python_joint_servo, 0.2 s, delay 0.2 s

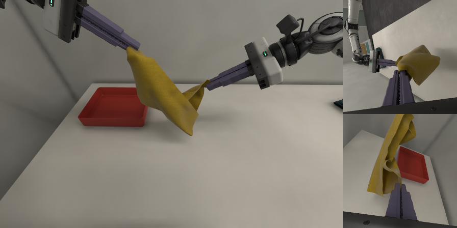R joints 104 58 -97 97 -44 54 -69, 520 -124 1066, 18 78 -60, 97 -3 26, 2. L joints 96 46 -66 84 -48 80 -134, 490 91 1190, -1 -82 -57, 0 57 -82, 3. Torso joints 333. Base. Head 0 45. Camera 151 0 1304, 71 0 -71, 0 -100 0
right.servo_j([1.810, 1.019, -1.692, 1.686, -0.770, 0.948, -1.207])
right.gripper.move(0.002)
left.servo_j([1.681, 0.805, -1.145, 1.461, -0.831, 1.402, -2.335])
left.gripper.move(0.003)
torso.move(0.333)
base.move(0.000, 0.000, 0.000)
head.move(0.001, 0.786)

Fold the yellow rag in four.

right.servo_j([2.078, 0.946, -1.745, 1.778, -1.038, 1.008, -0.836])
right.gripper.move(0.000)
left.servo_j([1.615, 0.905, -1.153, 1.457, -0.785, 1.426, -2.254])
left.gripper.move(0.006)
head.move(0.000, 0.786)
